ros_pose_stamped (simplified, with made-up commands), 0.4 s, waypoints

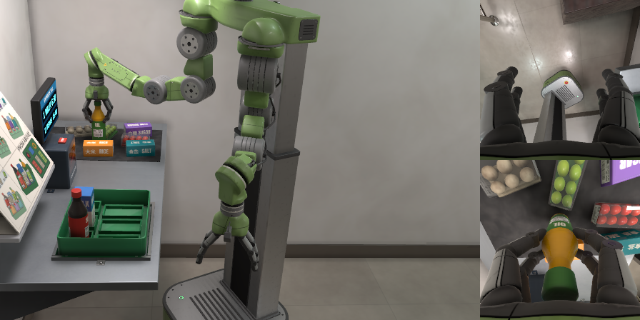R 331 -580 127, 0 0 -100, -90 44 0, 38, tips 19 -27 146, 18 27 146, -18 26 146, -18 -27 146. L 323 486 127, 0 0 -100, 79 -62 0, 126, tips 18 74 147, 18 -74 147, -18 -74 147, -18 74 147. Base. Camera 938 1430 968, -50 -75 -44, -85 52 8
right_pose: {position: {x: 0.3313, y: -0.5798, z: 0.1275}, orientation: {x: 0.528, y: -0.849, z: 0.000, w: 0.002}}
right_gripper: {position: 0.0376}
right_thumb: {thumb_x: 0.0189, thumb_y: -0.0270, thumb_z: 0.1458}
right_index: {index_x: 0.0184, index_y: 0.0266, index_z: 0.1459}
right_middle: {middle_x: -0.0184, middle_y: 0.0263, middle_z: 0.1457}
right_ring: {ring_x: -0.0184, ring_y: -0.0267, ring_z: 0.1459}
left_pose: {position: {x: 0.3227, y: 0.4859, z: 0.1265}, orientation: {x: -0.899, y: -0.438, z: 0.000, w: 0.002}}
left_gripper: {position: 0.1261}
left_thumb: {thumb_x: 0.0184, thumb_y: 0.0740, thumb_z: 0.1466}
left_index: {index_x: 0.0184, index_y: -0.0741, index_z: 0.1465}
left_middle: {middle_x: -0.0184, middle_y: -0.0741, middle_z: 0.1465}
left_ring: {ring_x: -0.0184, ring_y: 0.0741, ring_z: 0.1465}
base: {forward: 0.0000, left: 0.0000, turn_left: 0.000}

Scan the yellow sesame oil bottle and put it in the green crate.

right_pose: {position: {x: 0.3370, y: -0.5674, z: 0.1814}, orientation: {x: 0.428, y: -0.904, z: -0.001, w: 0.002}}
right_gripper: {position: 0.0226}
right_thumb: {thumb_x: 0.0182, thumb_y: -0.0006, thumb_z: 0.1353}
right_index: {index_x: 0.0184, index_y: -0.0113, index_z: 0.1282}
right_middle: {middle_x: -0.0184, middle_y: -0.0113, middle_z: 0.1289}
right_ring: {ring_x: -0.0184, ring_y: 0.0113, ring_z: 0.1279}
left_pose: {position: {x: 0.3225, y: 0.4864, z: 0.1263}, orientation: {x: -0.899, y: -0.438, z: 0.000, w: 0.002}}
base: {forward: 0.0002, left: 0.0001, turn_left: 0.000}
